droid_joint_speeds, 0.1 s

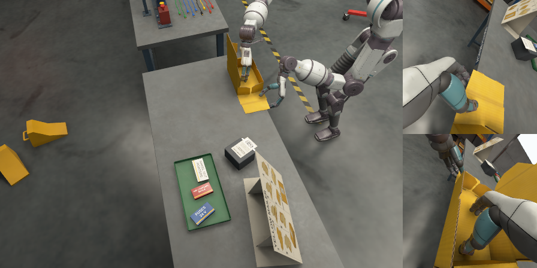R joints 88 38 -80 92 76 -46 -23, 751 -35 822, 12 -3 -99, 32 95 1, 102, tips 20 -4 153, 30 120 154, 6 117 154. L joints 30 5 -16 112 -30 -93 150, 699 213 807, 85 -2 -53, 30 -81 51, 55, tips 22 -20 153, 30 -96 154, 6 -96 154. Torso joints 470. Base. Camera 1248 1320 2149, -7 -58 -81, -97 22 -8

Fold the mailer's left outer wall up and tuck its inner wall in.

[0.00, 0.00, 0.00, -0.02, 0.02, 0.00, -0.02, 0.17, 0.000, 0.000, 0.000, 0.000, 0.000, 0.000, 0.000, 0.000, 0.000, -0.03, 0.34, -0.36, 0.00, -0.31, 0.22, -0.34, 0.53, 0.000, 0.000, 0.000, 0.000, 0.000, 0.000, 0.000, 0.000, 0.000, -0.001, 0.000, 0.000, 0.00]
